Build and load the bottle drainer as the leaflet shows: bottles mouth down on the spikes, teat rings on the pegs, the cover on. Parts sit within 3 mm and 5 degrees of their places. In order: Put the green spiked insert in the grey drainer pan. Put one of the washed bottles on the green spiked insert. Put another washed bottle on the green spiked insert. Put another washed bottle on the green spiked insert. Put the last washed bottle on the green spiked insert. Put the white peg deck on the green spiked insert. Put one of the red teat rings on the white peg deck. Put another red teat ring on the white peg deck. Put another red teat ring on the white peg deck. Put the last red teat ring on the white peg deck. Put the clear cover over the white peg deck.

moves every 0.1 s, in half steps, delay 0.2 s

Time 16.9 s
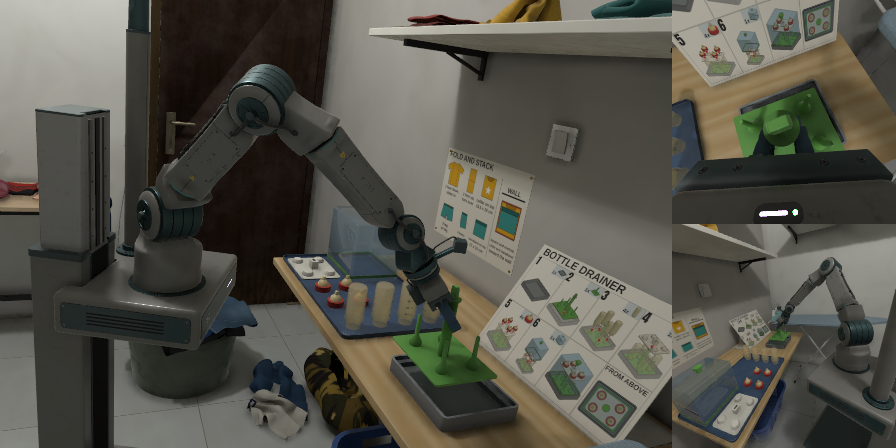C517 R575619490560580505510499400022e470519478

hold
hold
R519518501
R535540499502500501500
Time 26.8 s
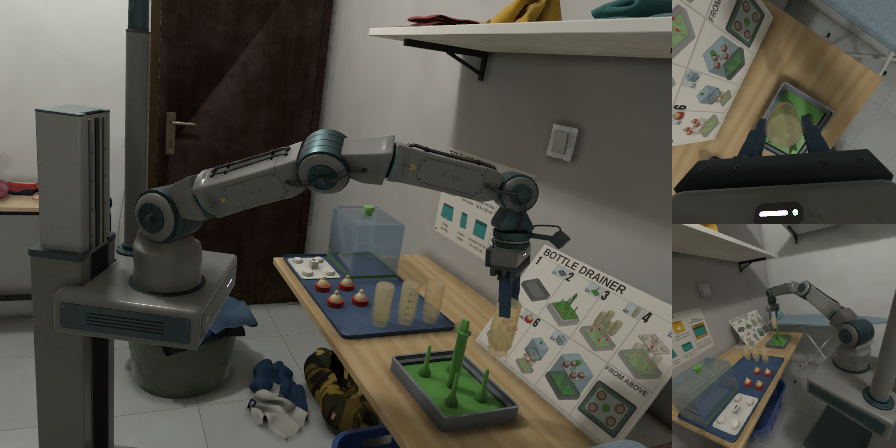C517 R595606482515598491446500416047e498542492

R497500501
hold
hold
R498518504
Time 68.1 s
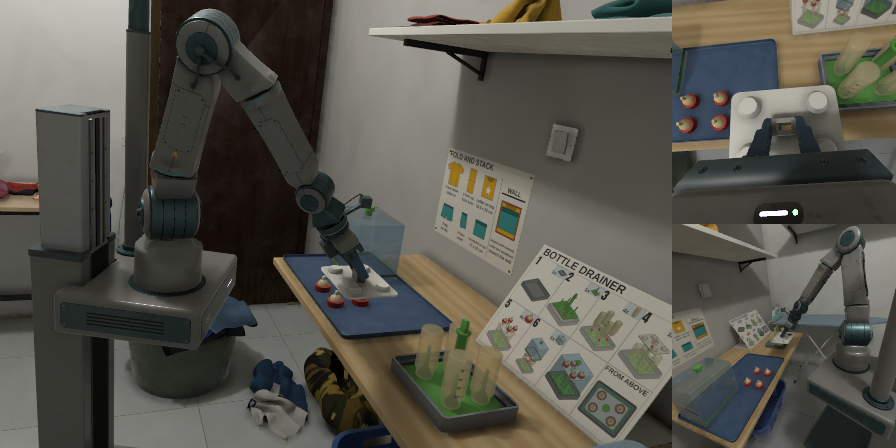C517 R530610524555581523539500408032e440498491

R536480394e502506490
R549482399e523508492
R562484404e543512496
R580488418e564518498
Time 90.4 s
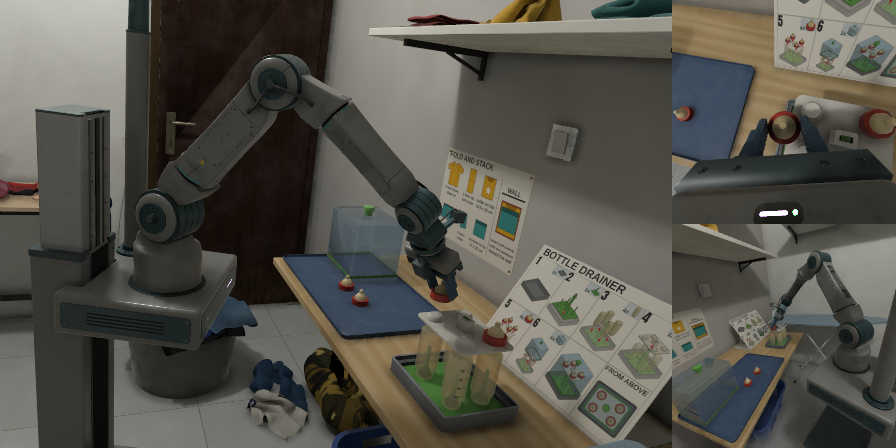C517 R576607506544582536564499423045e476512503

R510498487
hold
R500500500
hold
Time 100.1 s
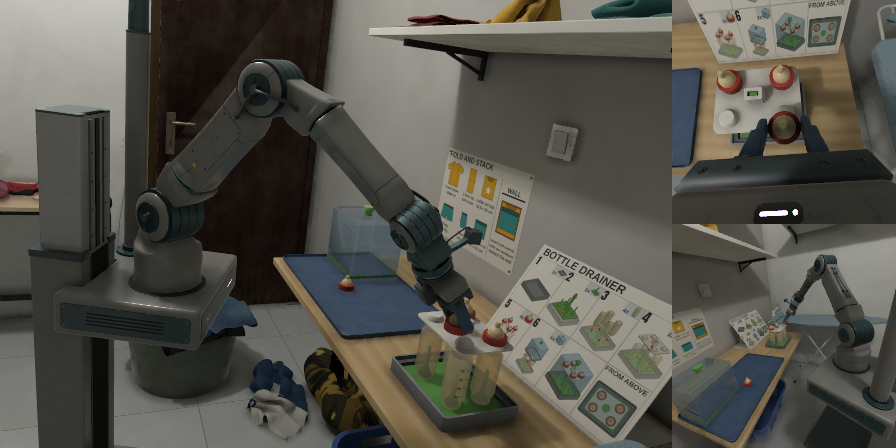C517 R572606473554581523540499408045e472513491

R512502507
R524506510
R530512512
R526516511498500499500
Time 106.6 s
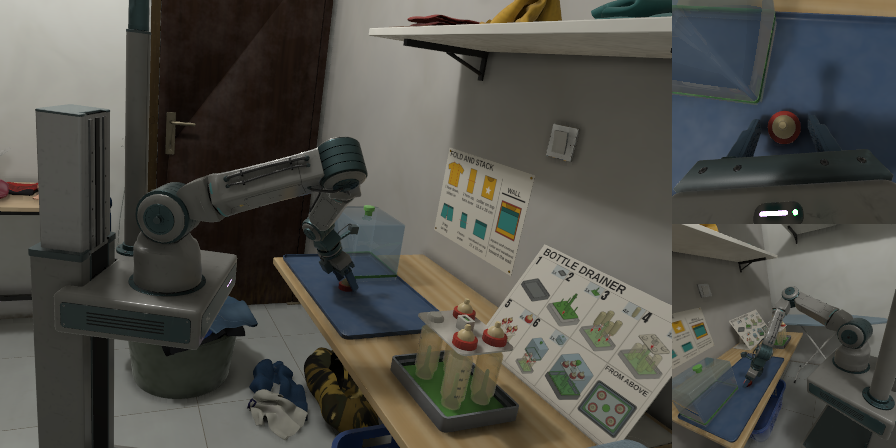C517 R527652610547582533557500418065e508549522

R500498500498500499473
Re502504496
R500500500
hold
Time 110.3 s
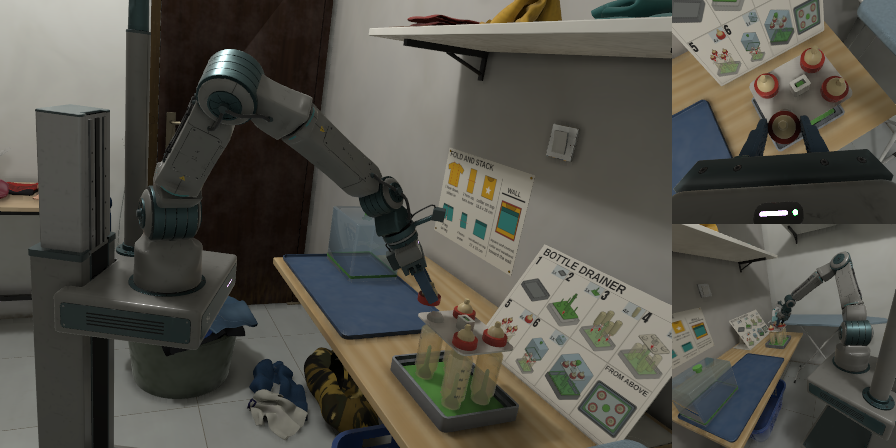C517 R563606499557582496494500400045e458514473

R529524499502500501500
R520528500
R506526500
R502524501
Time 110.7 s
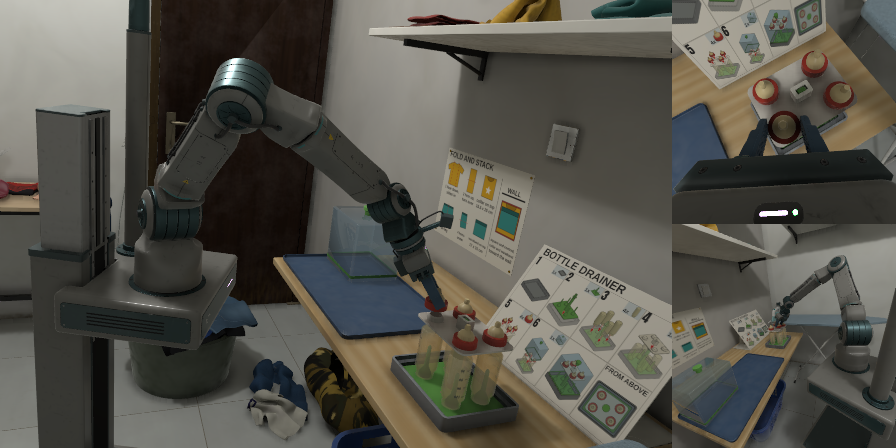C517 R568611499557582497494500400045e463518472

R499520502
R499518502
hold
hold
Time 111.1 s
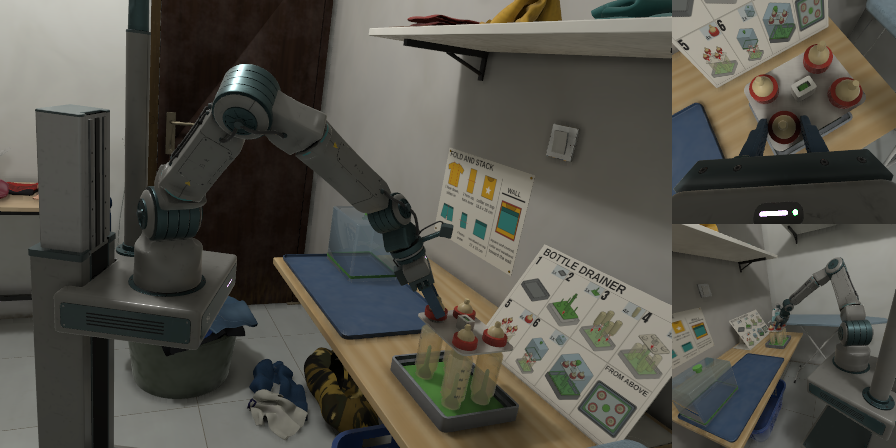C517 R568614499557582497494500400045e465519472

R500500500
hold
hold
R500500500500500500520
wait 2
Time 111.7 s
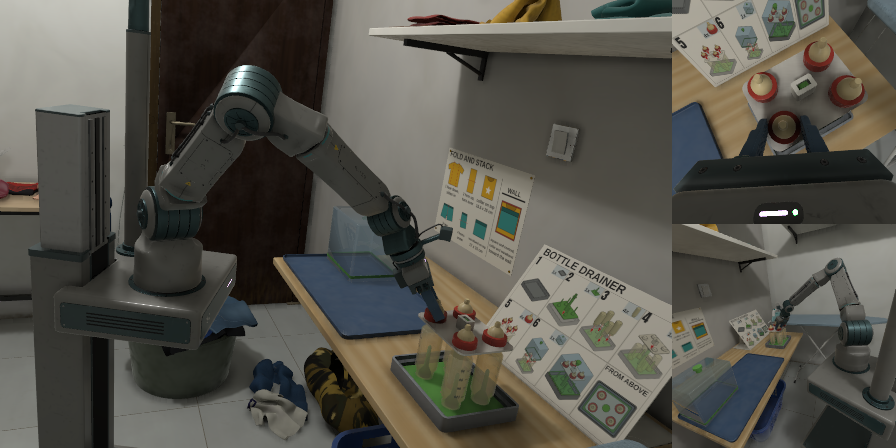C517 R568615499557582497494500400064e466519472

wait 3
R481472503e476484501
R462446508e450464510
R444424524e434446524
R441424547e436442540
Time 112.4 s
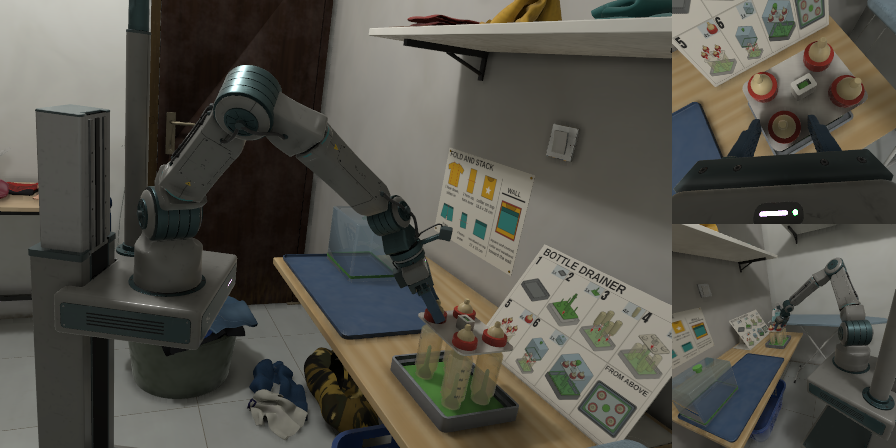C517 R566612499557582497494500400065e461516473

R449440576e453444556
R457460597500502500500e474454567
R468480612e497466570
R475490617e511476567
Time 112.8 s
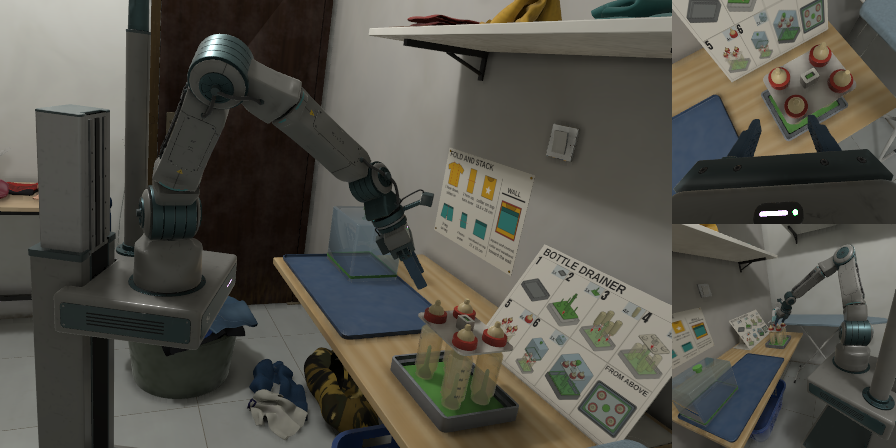C517 R555598510558582497494500400065e451505483

R477496618498502499500e520484562
R477498618e524490558
R479496617
R479496617
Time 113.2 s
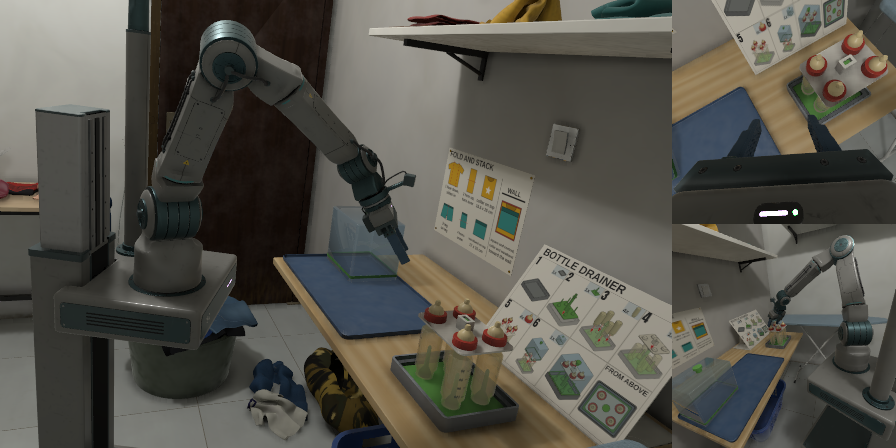C517 R549596534558581495492499400065e454501497

R479496617
R479496619500502500500
R479496619e547514548
R479498617e552520548
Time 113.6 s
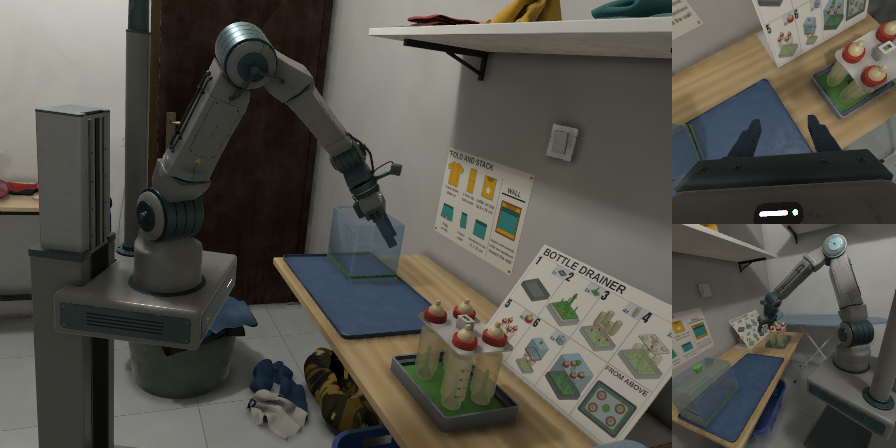C517 R545595558558581495492500400065e460502507

R479498617e552522552
R479496617499500497500e550524562
R479496619e548528568
R479496617e545532573
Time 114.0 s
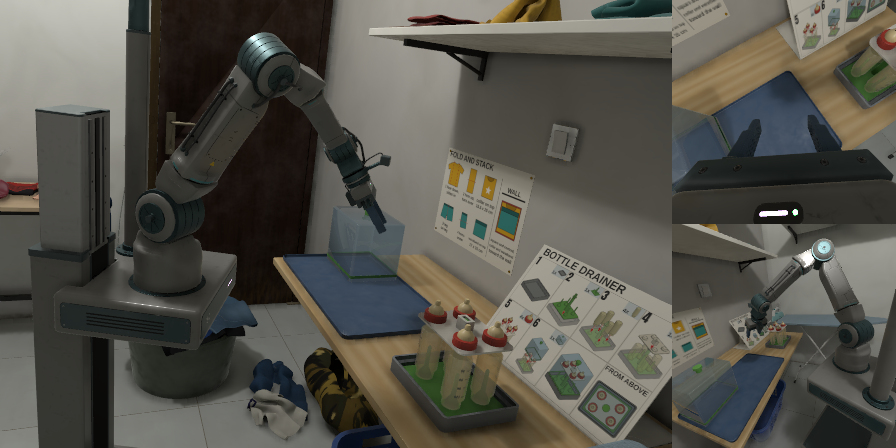C517 R540594584559581494491499400065e471506518

R477496616500502500500e541534578
R479496617e537536583
R479496619e530540588
R479496617501502498500e525542591
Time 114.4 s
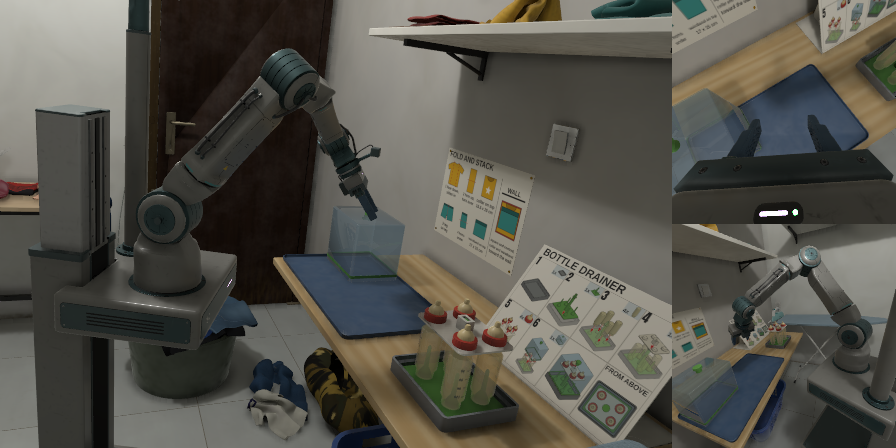C517 R536594605559580493490499401065e479513534

R479496617e519544595
R479496617499500497500e511548598
R479496619499500497500e503552601
R479496617
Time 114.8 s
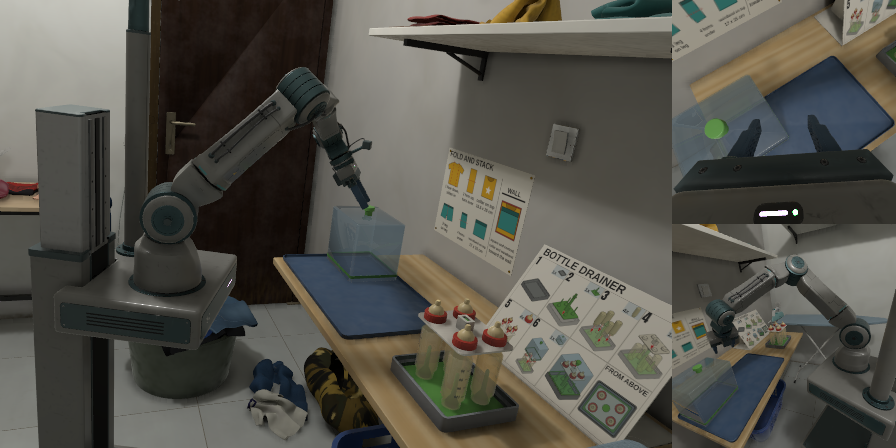C517 R531593629559580492488499401065e483522552

R482496605
R485498587501500498500
R491498553
hold
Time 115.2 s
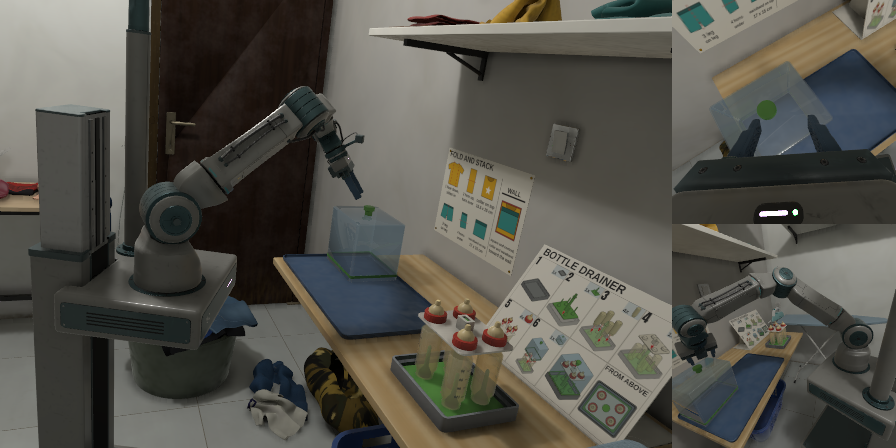C517 R527592651560580492488499401065e481532571

R500498500
hold
hold
R520522493500500500493
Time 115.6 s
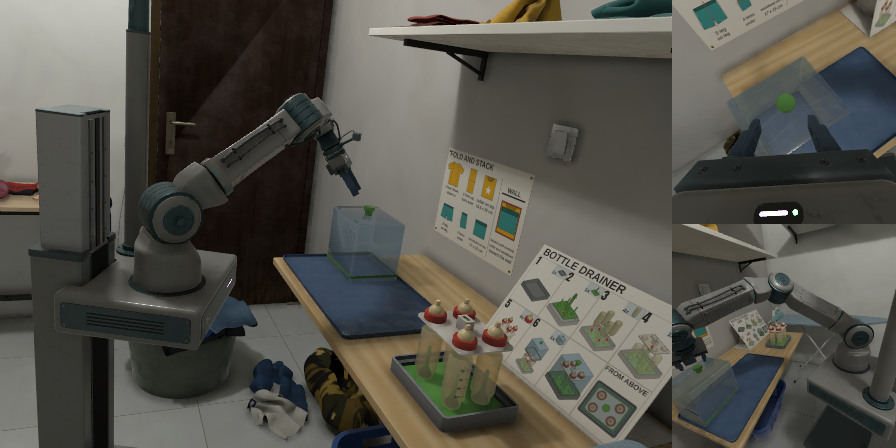C517 R526592656560579492488499401065e480533574

R540544486
R558560485e533536494
R558556490
R550544490501500498500
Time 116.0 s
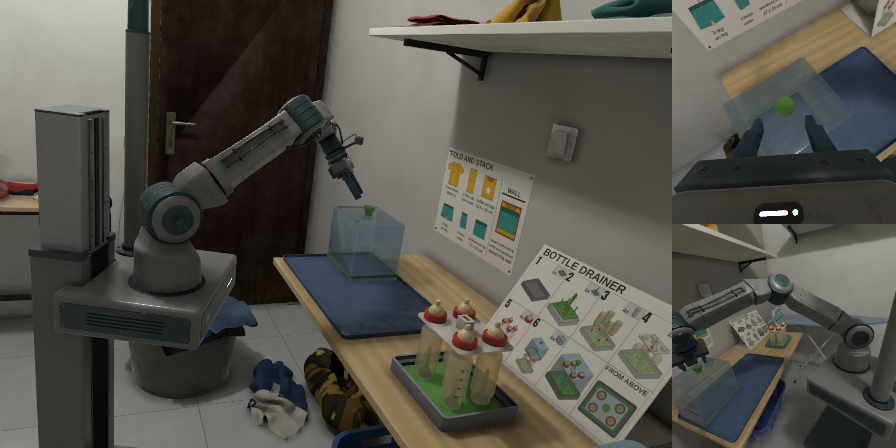C517 R531598654560579492488499401058e483537573

R533528494
R516512498
hold
hold
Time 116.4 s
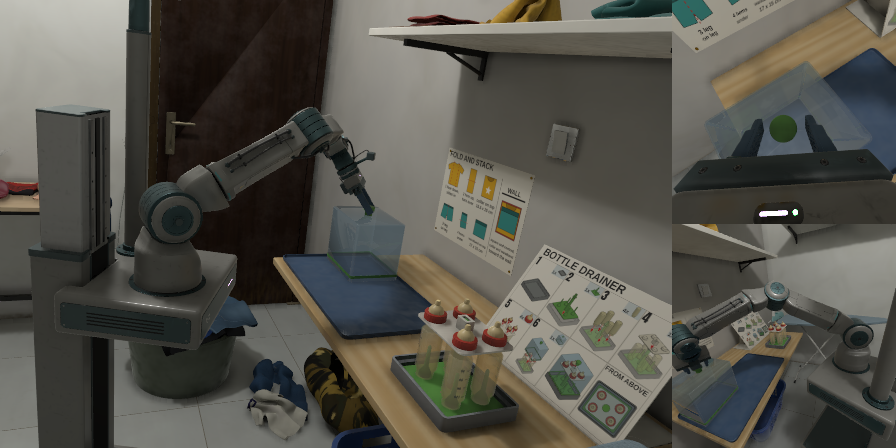C517 R540606653561579492488499401058e487541573

R498500499
hold
R500500500500500500460
R500500500500500500460
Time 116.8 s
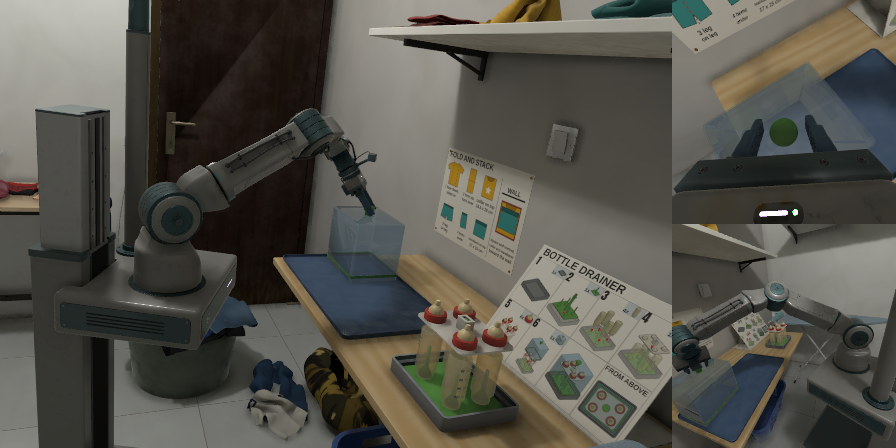C517 R540606653561579492488499401058e487541573

R500500500500500500463
hold
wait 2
R501468492
R505438478
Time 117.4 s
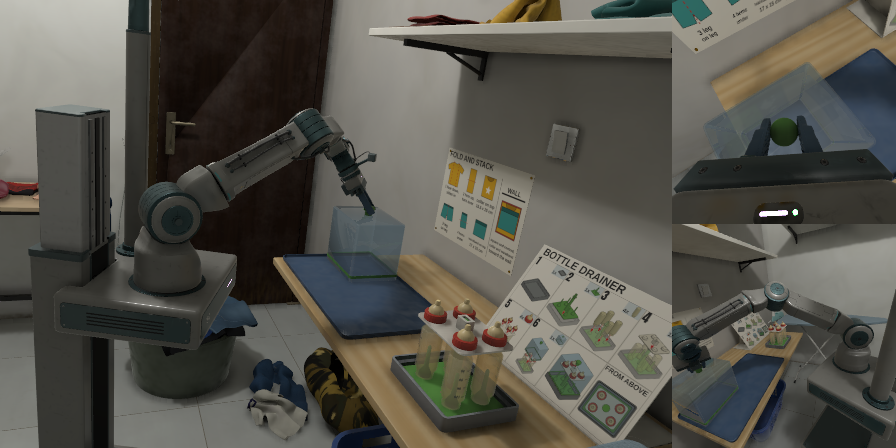C517 R540606653561579492488499401035e487541573

R510416450
R514420424e500440426
R520432404e503438410
R521446394
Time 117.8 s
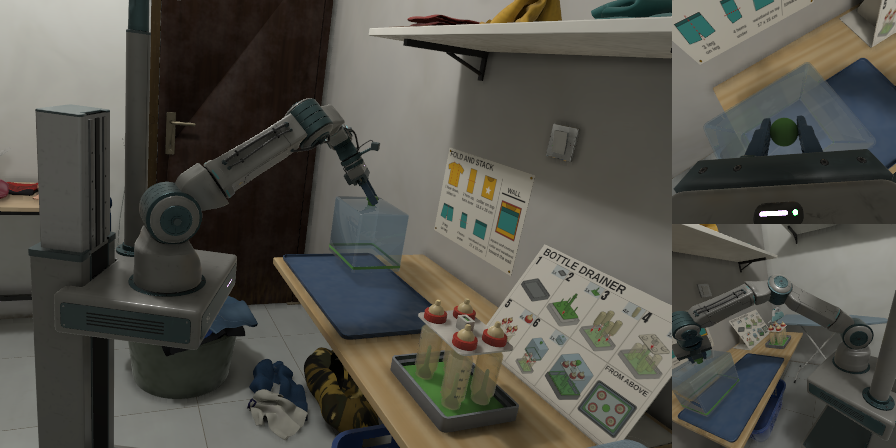C517 R542591642561579492488499401035e486532564

R520456389
R521460387
R523462388e478452406
R524462386
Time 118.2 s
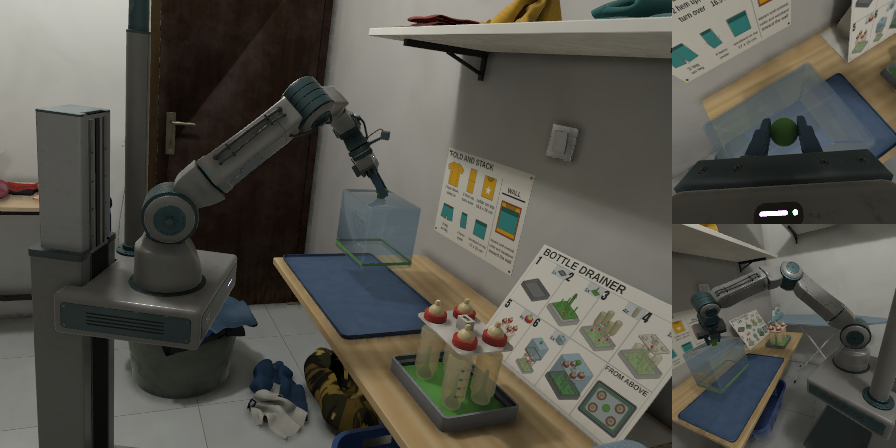C517 R546583623561579492488499401035e484520545

R521460387
R521460387
R521460387e459464422
R523462388
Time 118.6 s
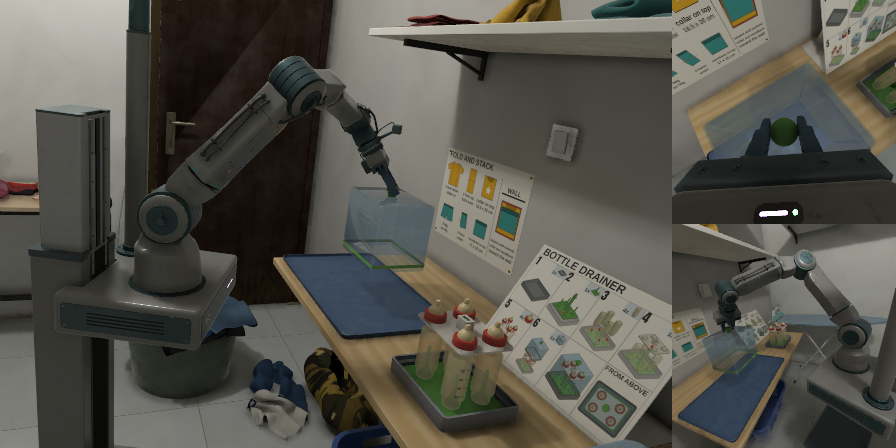C517 R551576600561579492488499401035e477511527

R523462388
R523460388
R523460388
R524460386e454484444
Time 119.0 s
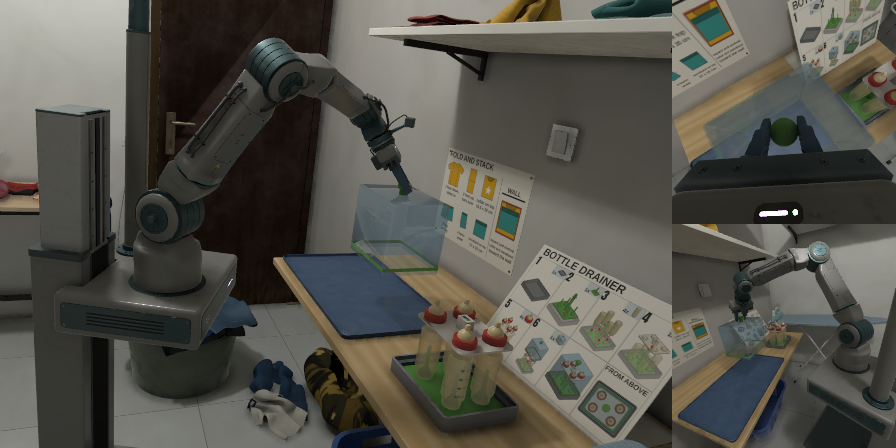C517 R556569578561579492488499401035e468505514

R521462387e458490444
R521462387
R523462388
R523460388
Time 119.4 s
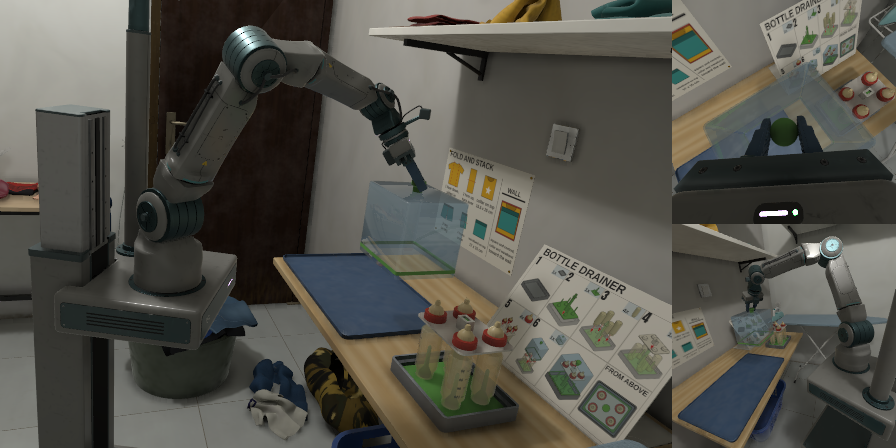C517 R561561555561579492489499401035e459502502

R523460388
R524462386
R525466387e488516445
R528470386501500498500e495520444
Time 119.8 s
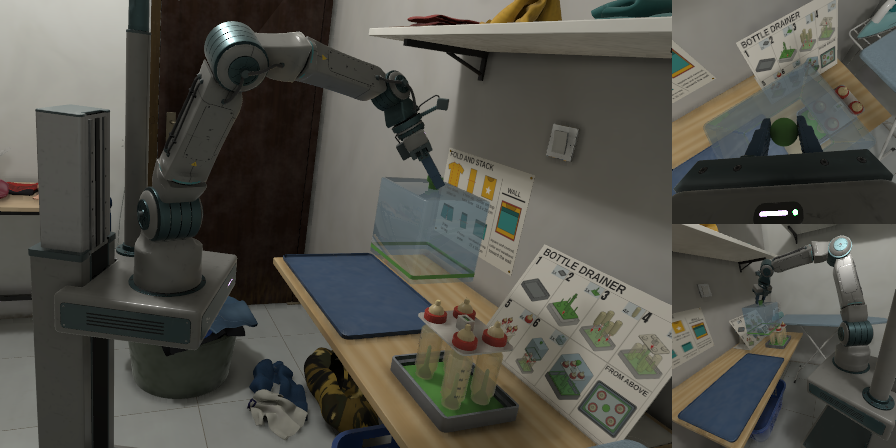C517 R565554533560579492489499401035e454502493

R534478386e503526445
R538488388e514530450
R545502391e524536452
R550512395e532540455
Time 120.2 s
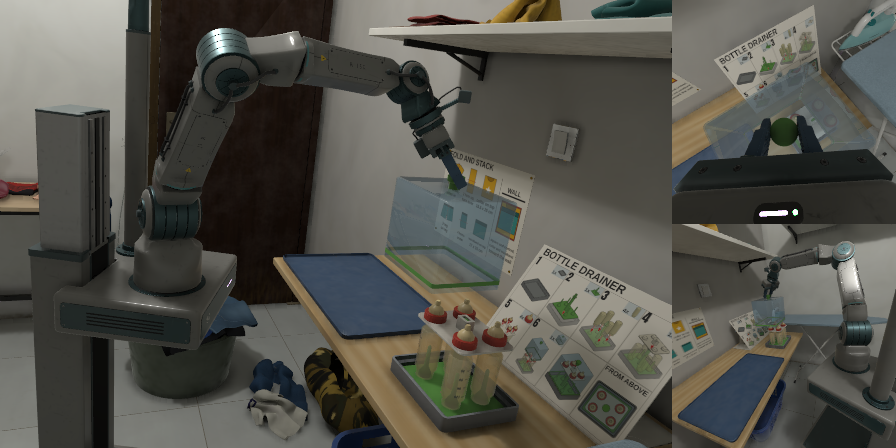C517 R572549510560579493489499401035e455508482

R548518410e535540463
R543520429e531536472
R525512461e519522486
R508504486e506508496
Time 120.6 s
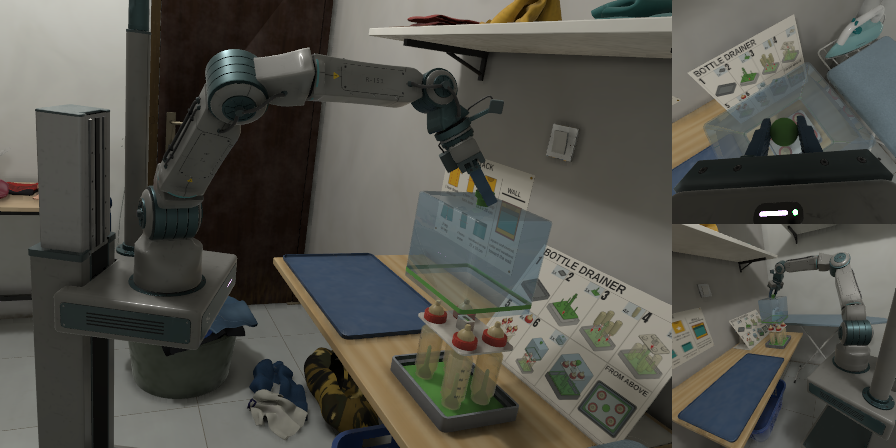C517 R582553491560579493489499401035e461516474

hold
R497496501
hold
R498512499
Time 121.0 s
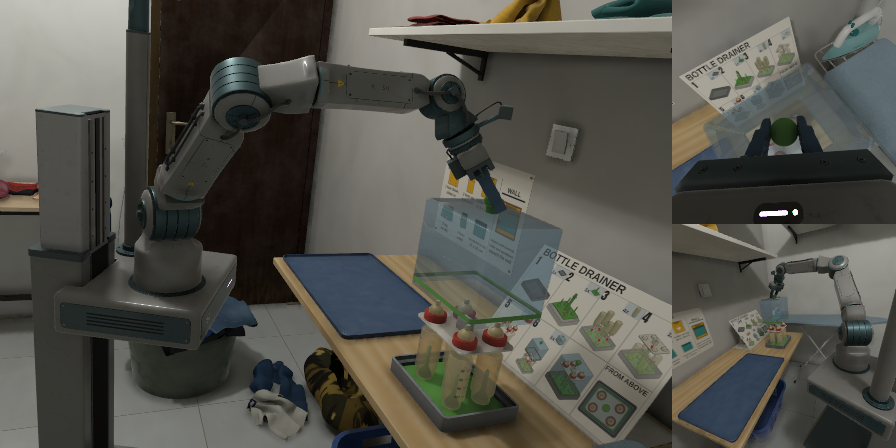C517 R583553490561579493489499401035e462517473

R497536503498502499500
R497564503
R497582501
R497590501e505516483
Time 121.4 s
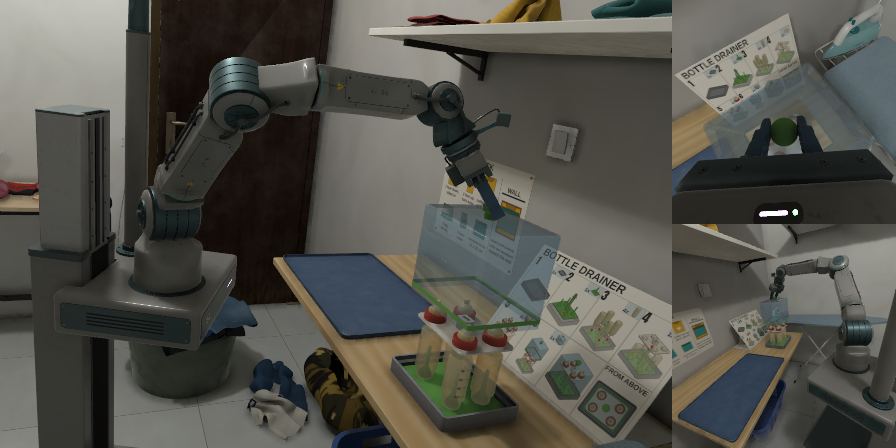C517 R583560490561579491488498401035e462517473

R497592501
R497594501
R497592501
R497586501
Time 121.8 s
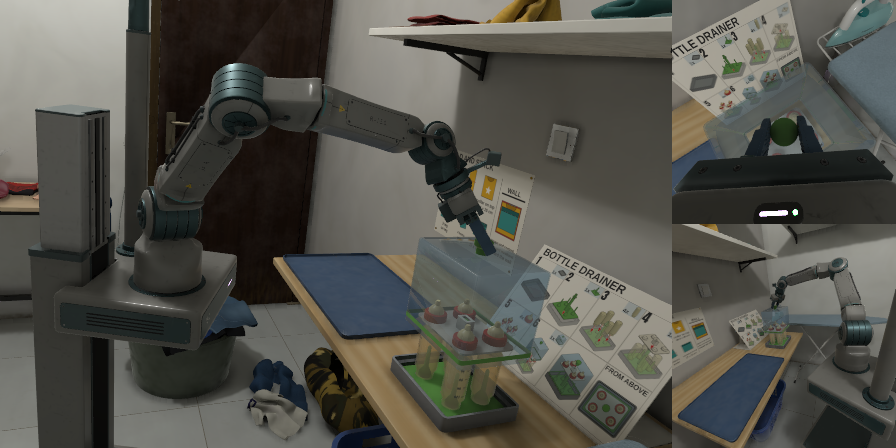C517 R583579490561579491488498401035e463520470

R497574501e516518492
R497552501
R497524501
R499504502
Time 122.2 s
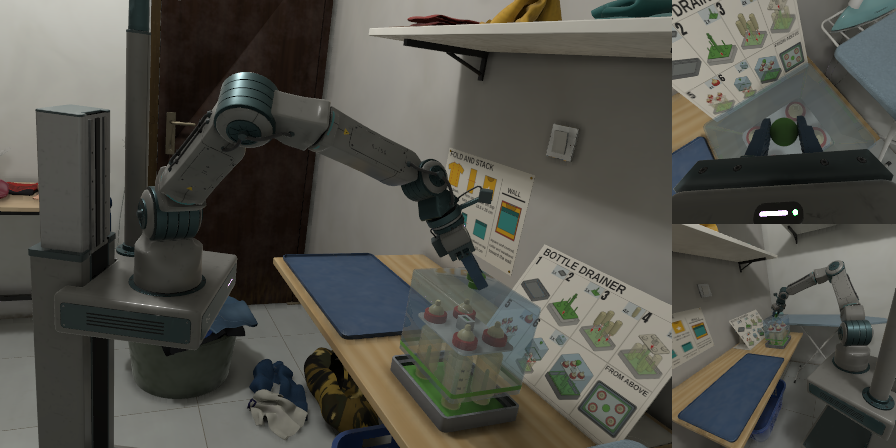C517 R583595490561579491488498401035e466523469

hold
hold
hold
R497502501
R497506501503500499500
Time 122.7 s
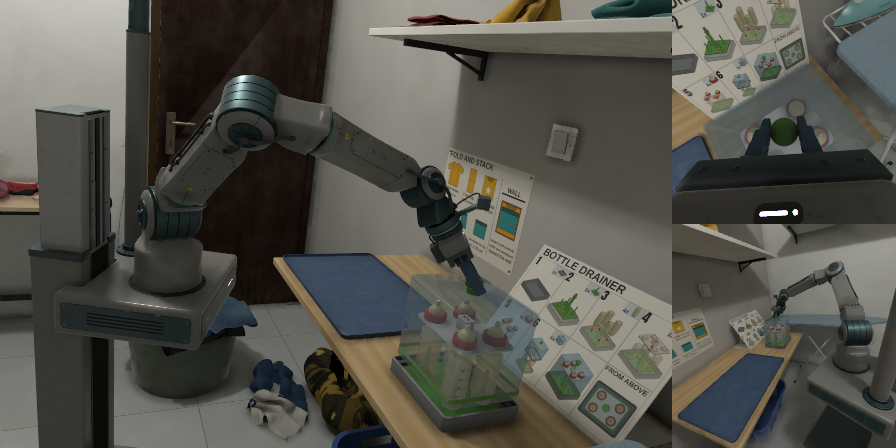C517 R583595490561579491488498401035e467523469

R497510503
R497512501
R497512503
R499510502
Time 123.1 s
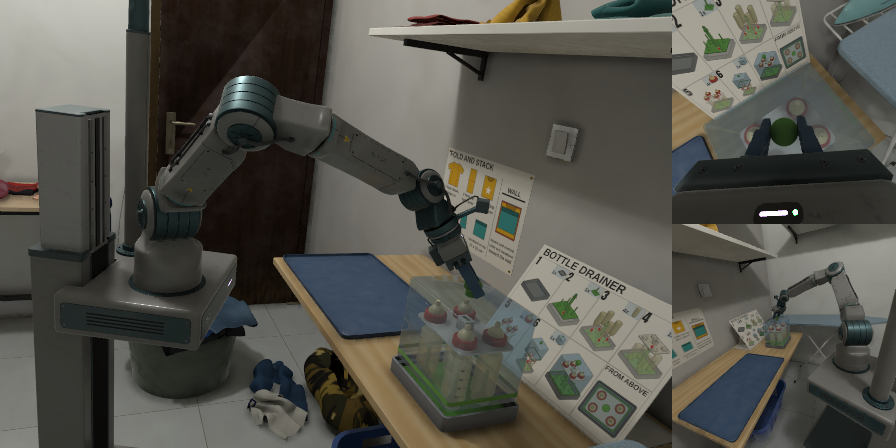C517 R582597490561579492488499401035e467523469

R500510500
R500510500
R498512499
R498510499
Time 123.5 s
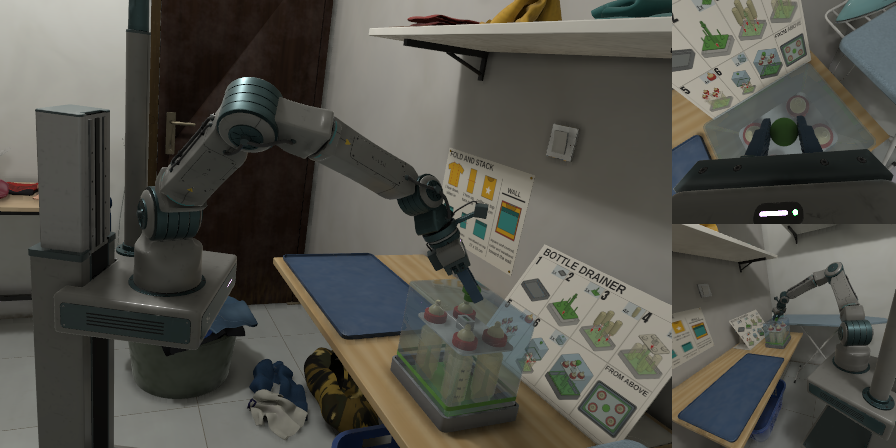C517 R582600490561579492488499401035e468524469

R498510499
R500498500
hold
hold
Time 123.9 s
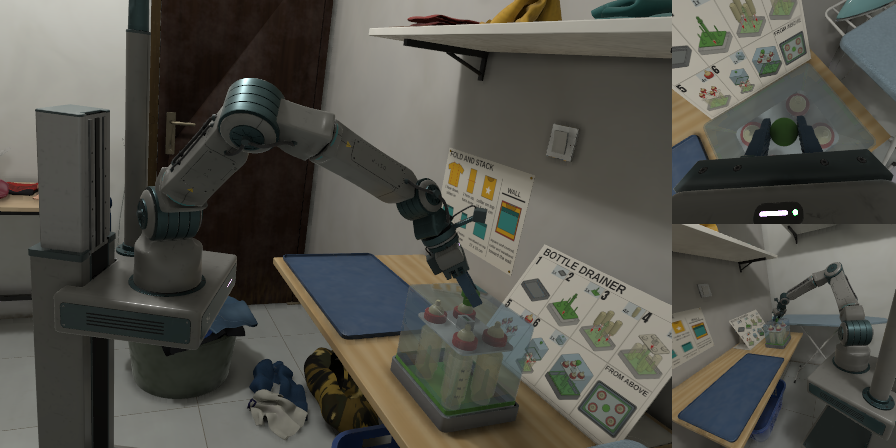C517 R582601490561579491488499401035e468524469

hold
R499498502
hold
R499498502500500500517
R500500500
hold
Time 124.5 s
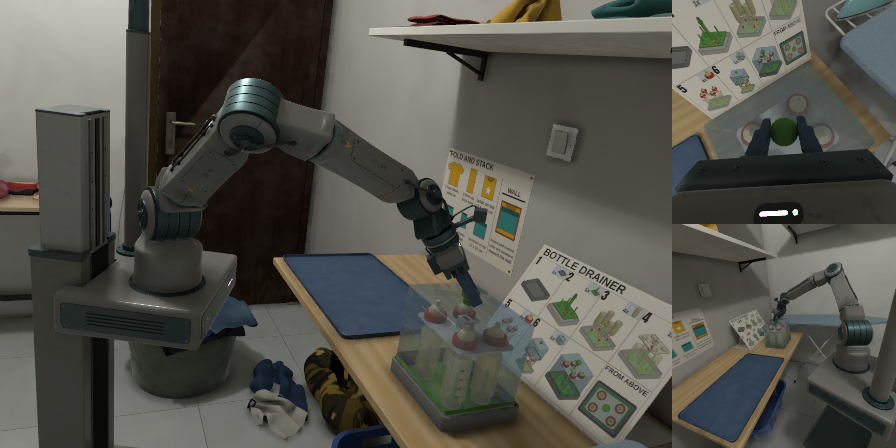C517 R582601490561579492488499401035e468524469

hold
hold
hold
R486480503500500500528
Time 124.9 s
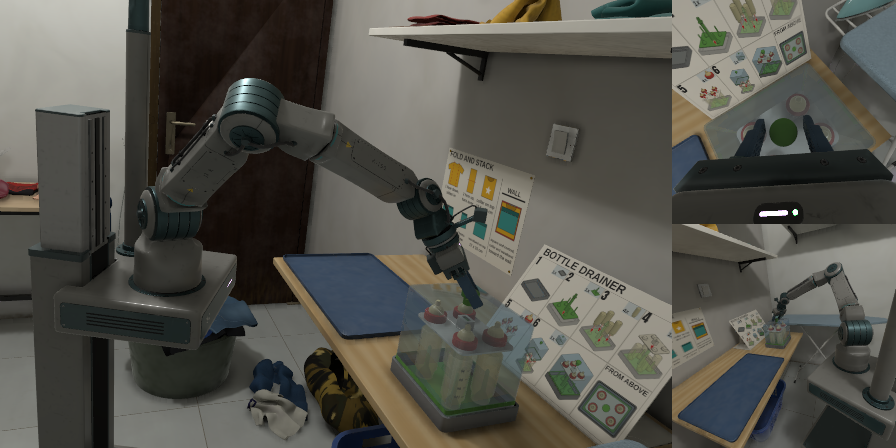C517 R582601490561579492488499401052e468524469

R472458504
R459434505
R455424505
R452418506
R449420507e439464507
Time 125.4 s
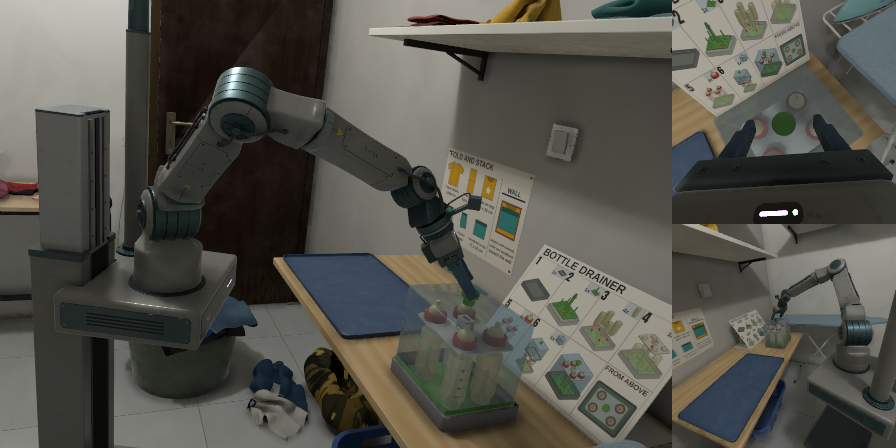C517 R577592491561579492488499401080e459517471

R456430506
R466446503
R481468503
hold
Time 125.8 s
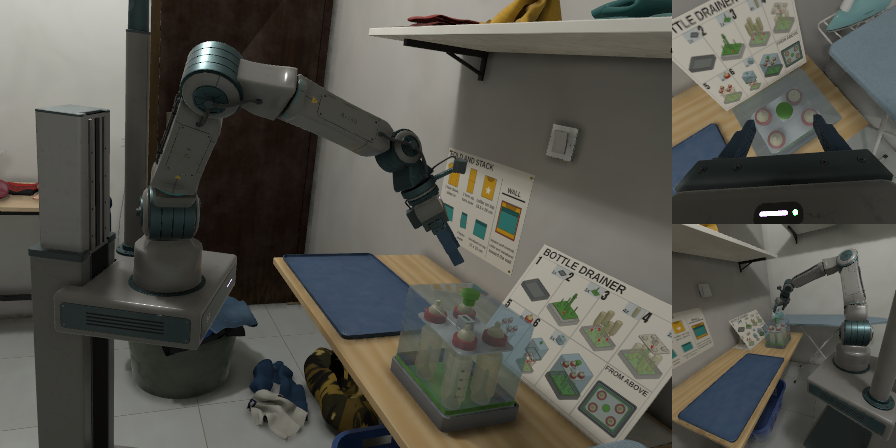C517 R566576492561579492488499401080e448510472

hold
hold
hold
hold
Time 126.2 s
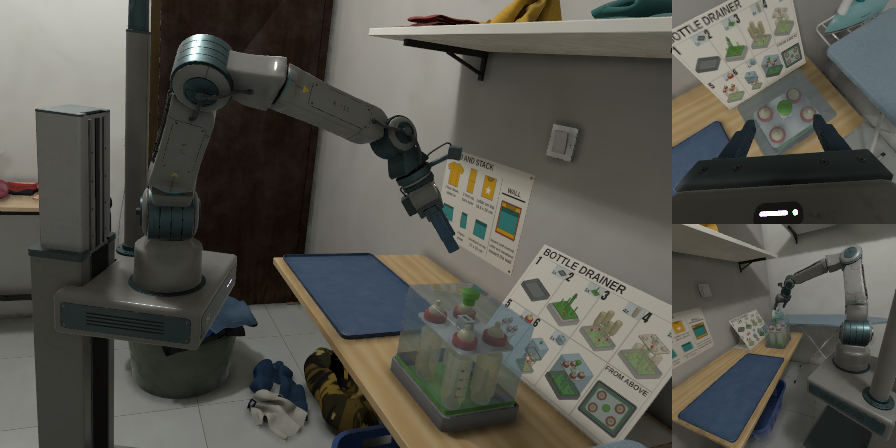C517 R566574492561579492488499401080e447510472

hold
hold
hold
hold
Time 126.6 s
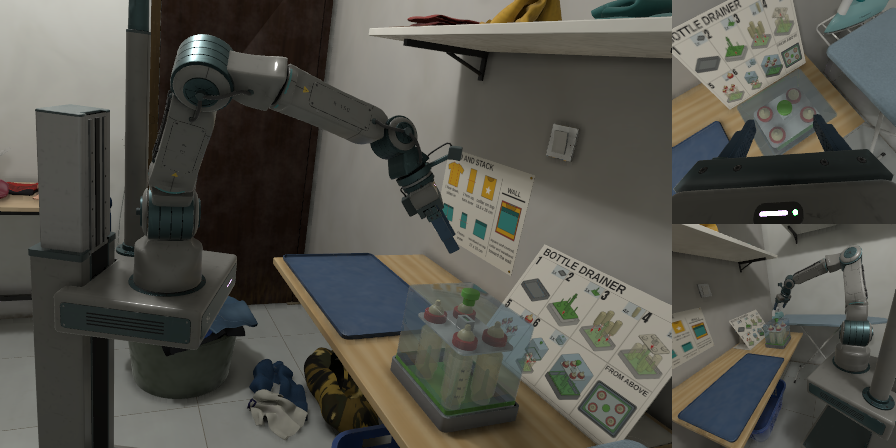C517 R566574492561579492488499401080e447510472

hold
hold
hold
hold
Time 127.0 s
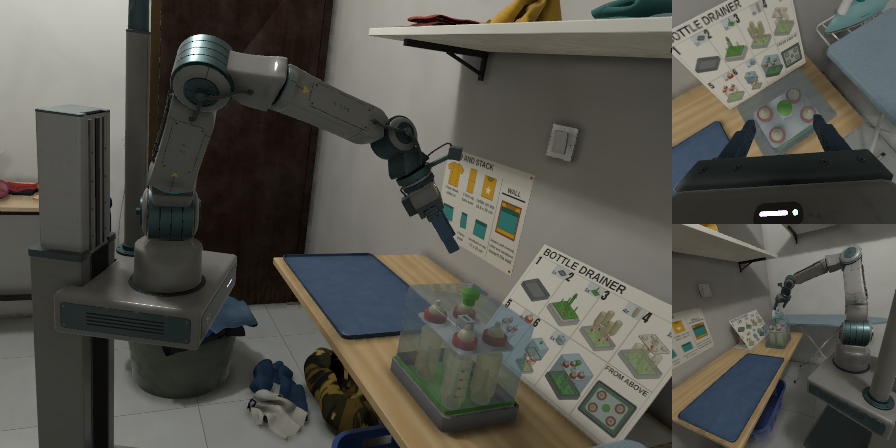C517 R566574492561579492488499401080e447510472

done
